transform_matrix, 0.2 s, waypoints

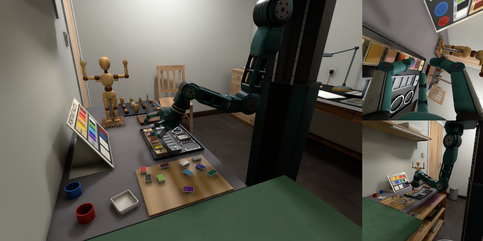R 480 -233 873, 36 -76 -54, -25 -63 73, 37, tips 0 -27 152, 23 13 153, -23 13 153. Base. Camera 795 501 1215, -50 -78 -37, -84 54 -1
matrix: 0.900 -0.245 0.360 0.480 0.133 -0.633 -0.763 -0.233 0.415 0.735 -0.537 0.873; gripper: 0.037; thumb: 0.000 -0.027 0.152; index: 0.023 0.013 0.153; middle: -0.023 0.013 0.153
base: 0.000 0.000 0.000

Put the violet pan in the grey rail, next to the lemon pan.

matrix: 0.851 -0.010 0.525 0.484 0.435 -0.547 -0.716 -0.208 0.294 0.837 -0.461 0.874; gripper: 0.038; index: 0.024 0.013 0.153; middle: -0.023 0.014 0.153
